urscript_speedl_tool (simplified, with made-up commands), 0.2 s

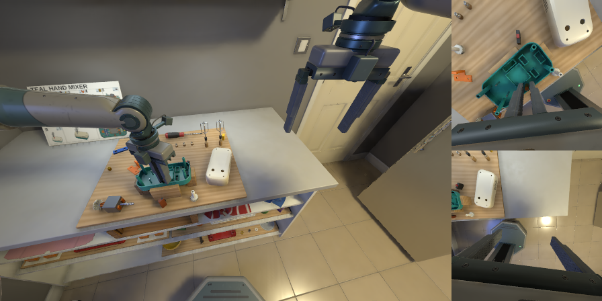R 225 214 314, 0 100 0, 100 0 0, 128. L -219 442 321, 0 100 0, 93 0 -36, 17. Base. Camera 1408, 0 69 73, 100 0 0

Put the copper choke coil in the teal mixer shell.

right: speedl(in_tool([0.000, 0.000, 0.000, 0.00, 0.00, 0.00]), a=5)
right: rq_move(0)
left: speedl(in_tool([0.000, -0.001, -0.049, 0.00, 0.00, 0.00]), a=5)
left: rq_move(206)
set_base([0.000, 0.000, 0.00])
